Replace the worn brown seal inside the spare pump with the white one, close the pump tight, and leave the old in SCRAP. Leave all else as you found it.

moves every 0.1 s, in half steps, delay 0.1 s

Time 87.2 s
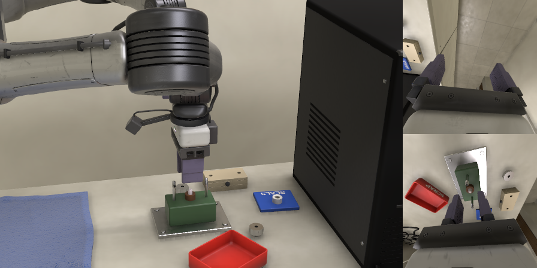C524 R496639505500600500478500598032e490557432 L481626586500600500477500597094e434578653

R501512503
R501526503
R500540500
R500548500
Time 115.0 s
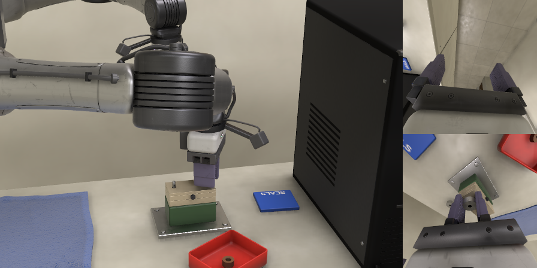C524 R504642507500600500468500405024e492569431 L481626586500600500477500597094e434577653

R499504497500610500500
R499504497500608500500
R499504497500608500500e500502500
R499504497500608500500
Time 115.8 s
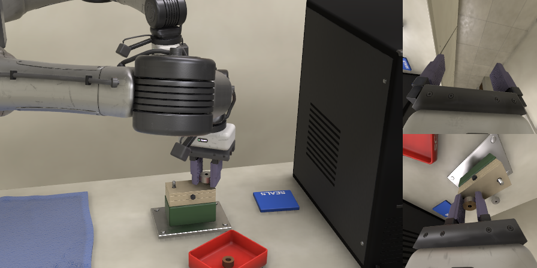C524 R504643507500600500407500538024e492570430 L481626586500600500477500597094e434577653

R498504499500610500500e500502500
R498504499500608500500
R498504499500608500500
R498504499500608500500e500502500
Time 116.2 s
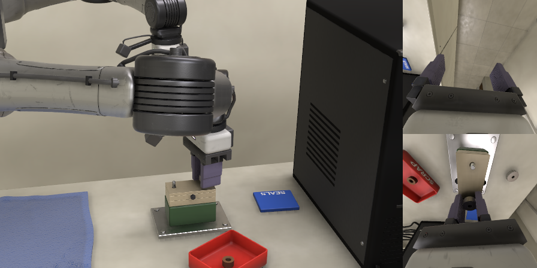C524 R504643507500600500464500593024e492570430 L481626586500600500477500597094e434577653

R498504499500610500500
R498504499500608500500
R498504499500608500500e500502500
R498504499500608500500
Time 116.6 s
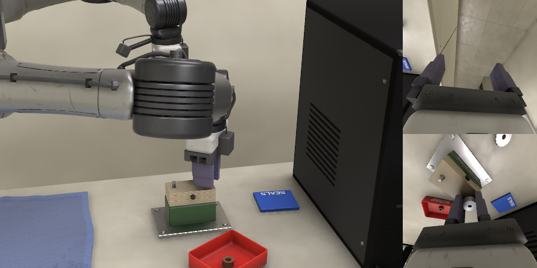C524 R504643507500600500543500590024e492571430 L481626586500600500477500597094e434577653

R498504499500608500500
R498504499500602500500e500502500
R500504500500564500500
R500504500500522500500
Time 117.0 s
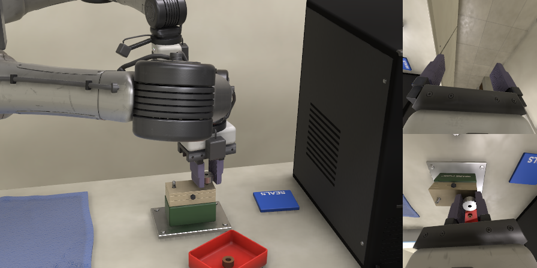C524 R504643507500600500595500532024e492571430 L481626586500600500477500597094e434577653

R498504499500504500500
hold
hold
R498502499500496500510
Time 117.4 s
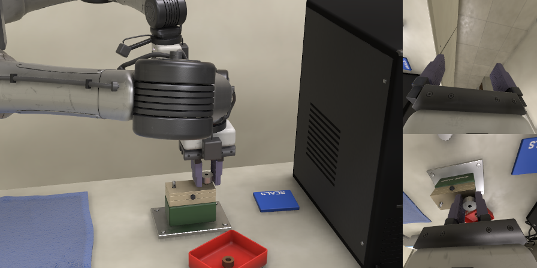C524 R504643507500600500597500522024e492571430 L481626586500600500477500597094e434577653

R498500499500486500500
R498500499500448500500
R498500499500410500500
R500498500500392500500e500492500
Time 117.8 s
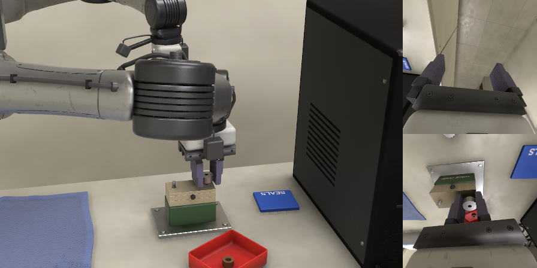C524 R503643507500600500592500539027e492571430 L481626586500600500477500597094e434577653

R502498501500388500500
R502500501500390500500
R501502498500390500500e500498500
R500500500500390500500
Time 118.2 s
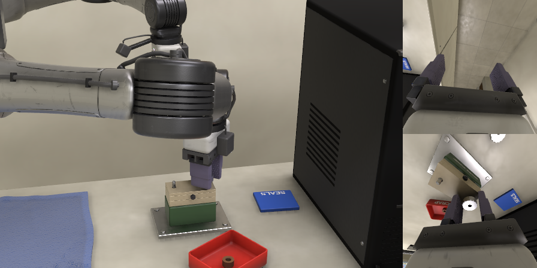C524 R504643507500600500535500594034e492571430 L481626586500600500477500597094e434577653

R500500500500390500500
R500500500500390500500e501498504
R500500500500390500500
R500500500500390500500
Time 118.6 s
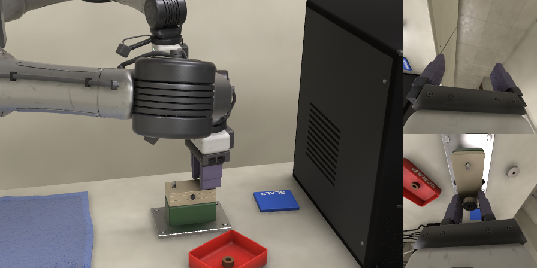C524 R503643507500600500454500589034e492570430 L481626586500600500477500597094e434577653

R500500500500388500500e501496504
R500500500500390500500
R500500500500390500500
R500500500500390500500e500498500
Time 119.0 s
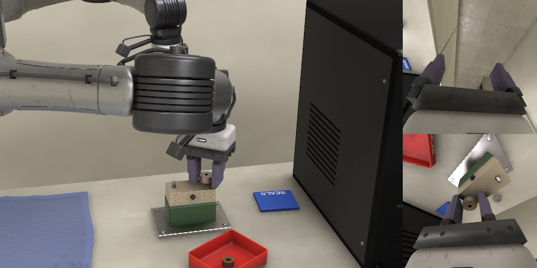C524 R503643507500600500404500527034e492569430 L481626586500600500477500597094e434577653

R500500500500390500500
R500500500500390500500
R500500500500390500500e500496500
R500500500500390500500
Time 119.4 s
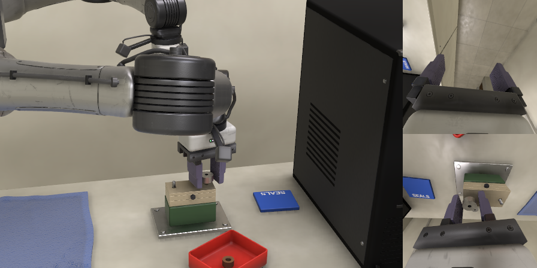C524 R503643507500600500415500447034e492570430 L481626586500600500477500597094e434577653

R500498500500388500500
R500500500500388500500e500496500
R500500500500390500500
R500500500500390500500
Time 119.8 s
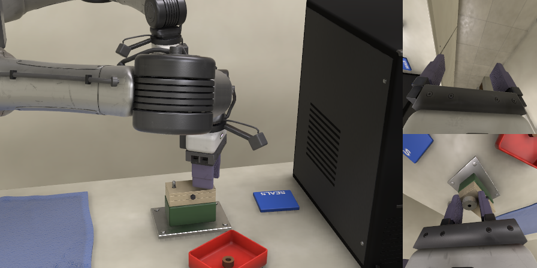C524 R503643507500600500483500402034e492569431 L481626586500600500477500597094e434577653

R500500500500390500487e500496500
R500500500502390501500
R500500500502398501500
R501500498500434500500
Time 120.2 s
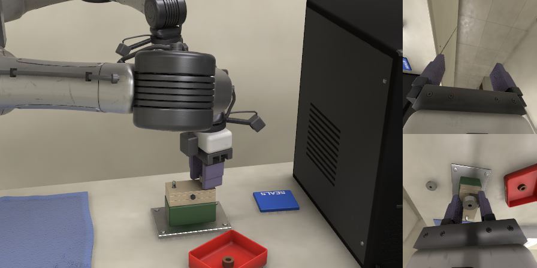C524 R503642507500600500560500420034e492569431 L481626586500600500477500597094e434577653

R500500500e501494504
R500500500500496500494
hold
hold
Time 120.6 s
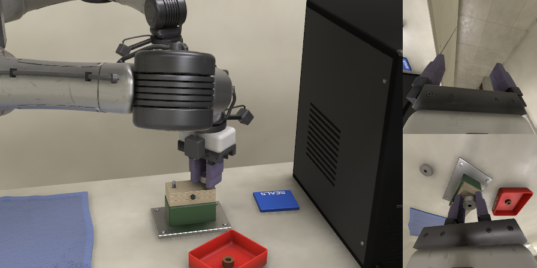C524 R503643507500600500581500441024e492568431 L481626586500600500477500597094e434577653

hold
R500500500500546500500
R500500500500594500500
R500500500500610500500e500498500
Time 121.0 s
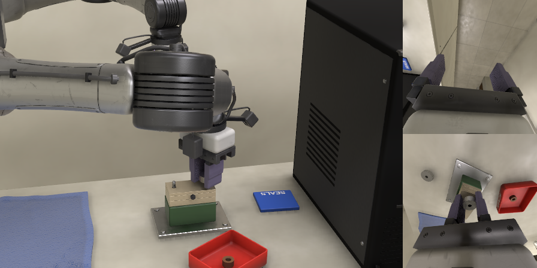C524 R503643507500600500565500424024e492569431 L481626586500600500477500597094e434577653

R500500500500612500500
R500500500498612499500
R500500500498612499500e500498500
R501500498500610500500
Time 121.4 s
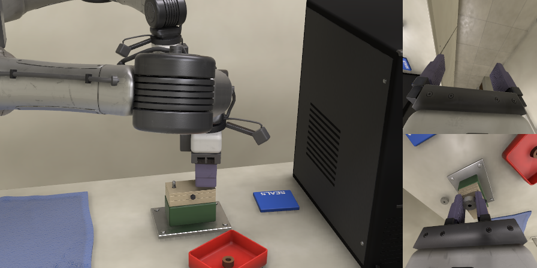C524 R503643507500600500487500401024e492569431 L481626586500600500477500597094e434577653

R501500498500610500500
R501500498500612500500e500500500
R501500498500612500500
R501500498500610500500
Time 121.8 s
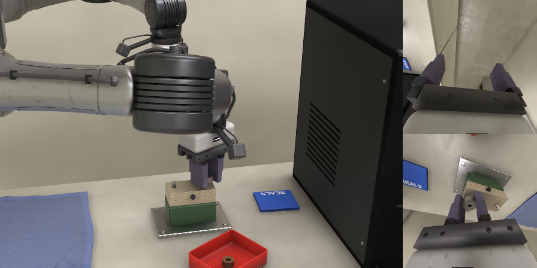C524 R503643507500600500418500443024e492569430 L481626586500600500477500597094e434577653

R501500498500610500500e500500500
R499500497500612500500
R499500497500612500500
R499500497500612500500e500500500
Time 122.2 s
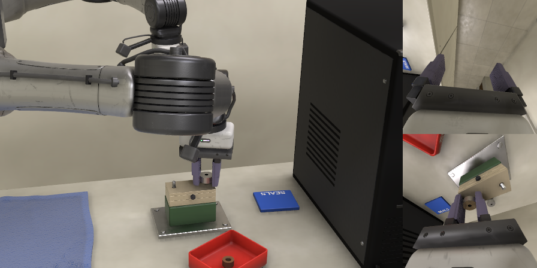C524 R504643507500600500402500522024e492570430 L481626586500600500477500597094e434577653

R499500497500612500500
R499500497499612502500
R499500497499612502500e500500500
R499500497500610500500
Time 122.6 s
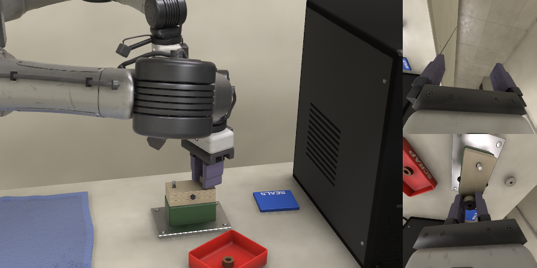C524 R504643507500600500451500587024e492571430 L481626586500600500477500597094e434577653

R498500499500610500500
R498500499500612500500e500502500
R498500499500612500500
R498500499500612500500e500500500
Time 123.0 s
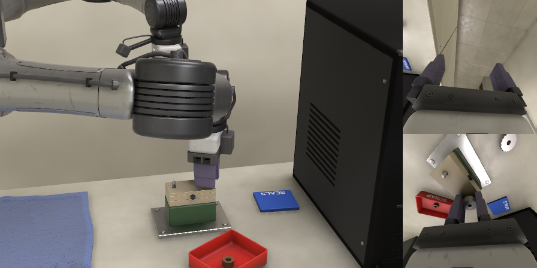C524 R504643507500600500532500595024e492571430 L481626586500600500477500597094e434577653

R498500499500612500500
R498500499500610500500e500500500
R498500499500602500510
R498500499500562500500
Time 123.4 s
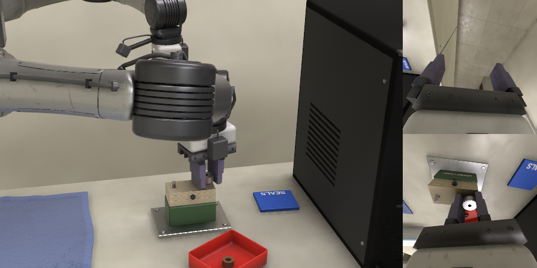C524 R504643507500600500591500541024e492571430 L481626586500600500477500597094e434577653

R498500499500510500500
R498500499500452500500
R500500500500410500500e501494504
R502500501500392500500
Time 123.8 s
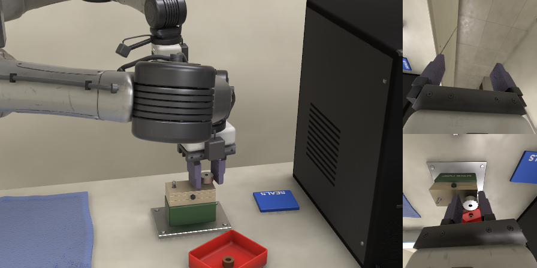C524 R503643507500600500588500547034e492572430 L481626586500600500477500597094e434577653

R502500501500390500500
R500500500500390500500e501496504
R500500500500390500500
R500500500500390500500
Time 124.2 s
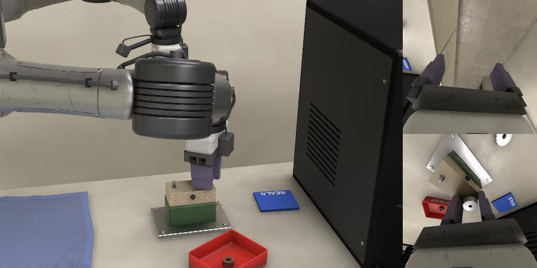C524 R504643507501600500525500597034e492571430 L481626586500600500477500597094e434577653

R500500500500390500500e501498504
R500500500500388500500
R500500500500388500500
R498500499500390500500e501498504
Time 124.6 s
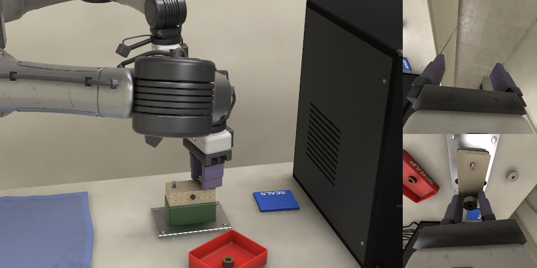C524 R504643507500600500445500584034e492570430 L481626586500600500477500597094e434577653

R500500500498390499500
R500500500500390500500
R500500500500390500500e501496504
R500500500500390500500
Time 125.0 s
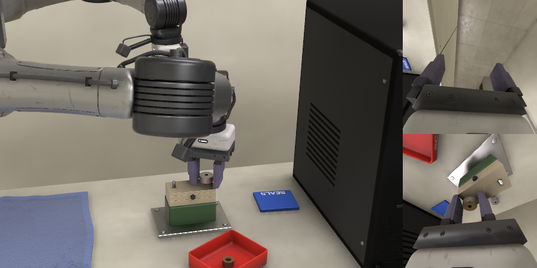C524 R503643507500600500401500517034e492570430 L481626586500600500477500597094e434577653

R500500500500390500500
R500500500500390500500e501498504
R500500500500390500500
R500500500500388500500
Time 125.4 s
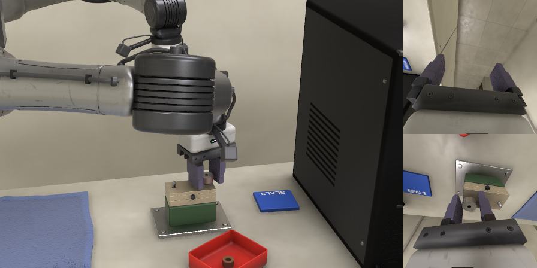C524 R503643507500600500421500438034e492569430 L481626586500600500477500597094e434577653

R500500500500388500500e501496504
R500500500500390500500
R500500500500390500500
R500500500500390500500e500498500
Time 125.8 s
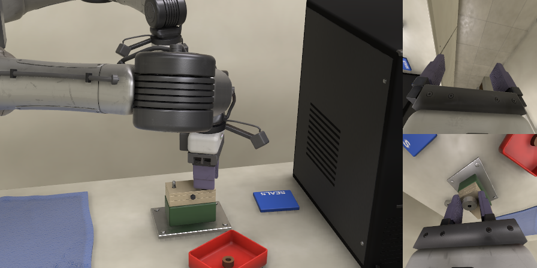C524 R503643507500600500493500400034e492569431 L481626586500600500477500597094e434577653

R500500500500390500486
R500498500500390500500
R500500500500398500500e500496500
R500500500500436500500
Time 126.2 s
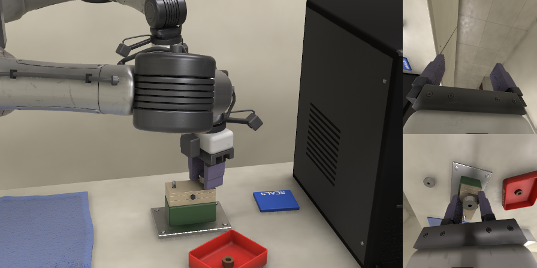C524 R503643507500600500568500426030e492569431 L481626586500600500477500597094e434577653

R502500501500476500500
hold
R500500500500500500494
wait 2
R500500500500546500500
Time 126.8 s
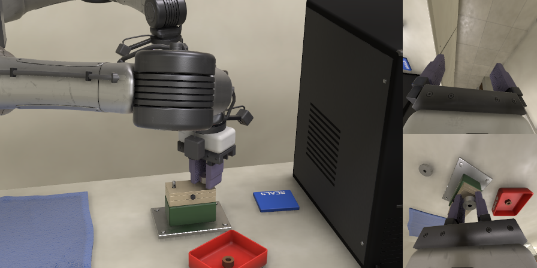C524 R503643507500600500581500441024e492568431 L481626586500600500477500597094e434577653

R500500500500594500500
R500500500500610500500e500498500
R502500501500610500500
R502500501500610500500
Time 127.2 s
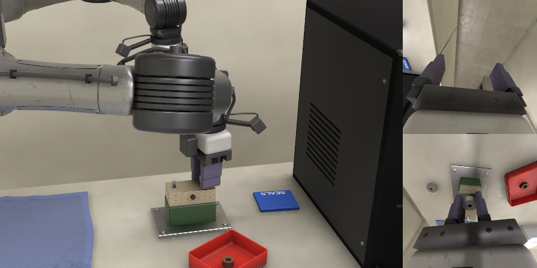C524 R503643507500600500538500408024e492569431 L481626586500600500477500597094e434577653

R502500501501612498500e500500500
R501500498500612500500
R501500498500610500500
R501500498500612500500e499498497
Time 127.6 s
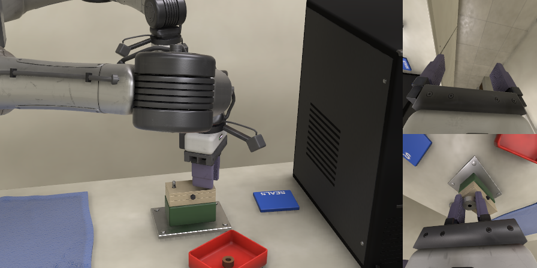C524 R503643507500600500458500409024e492569431 L481626586500600500477500597094e434577653

R501500498500612500500
R501500498500612500500
R501500498500610500500e500498500
R499500497500610500500
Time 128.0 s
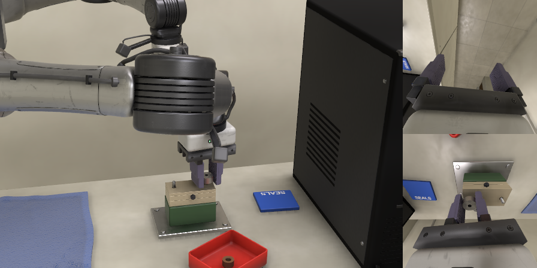C524 R503643507500600500404500471024e492570431 L481626586500600500477500597094e434577653

R499500497500610500500
R499498497500612500500
R499498497500612500500e500500500
R499498497500612500500
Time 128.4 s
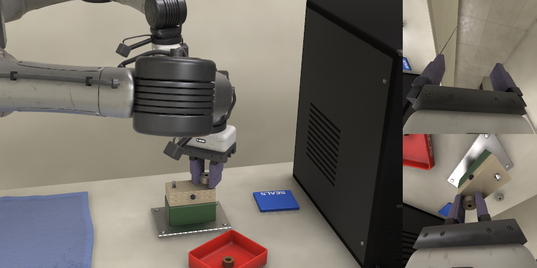C524 R504643507500600500414500551024e492570430 L481626586500600500477500597094e434577653

R499498497499610502500e500498500
R497498497499610502500
R496498499500612500500
R496498499500612500500e499498497
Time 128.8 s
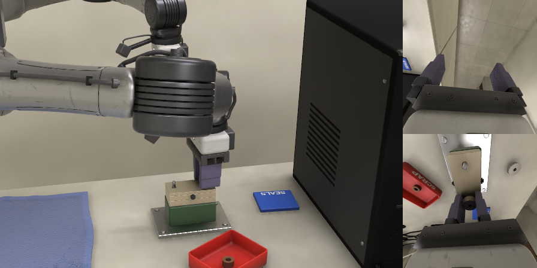C524 R504643507500600500480500598024e492570430 L481626586500600500477500597094e434577653

R496498499500610500500
R498498499500610500500
R498498499500610500500e499500496
R498498499502612501500
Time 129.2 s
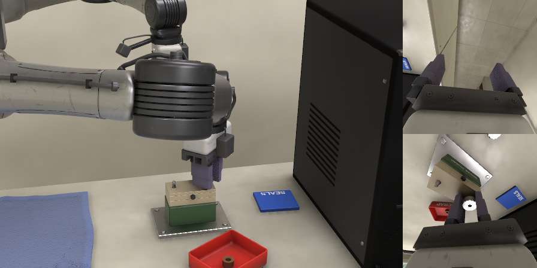C524 R504643507501600500559500581024e492571430 L481626586500600500477500597094e434577653

R497498501502602501510e500498500
R497498501500560500500
R497498501500510500500
R497498501500454500500
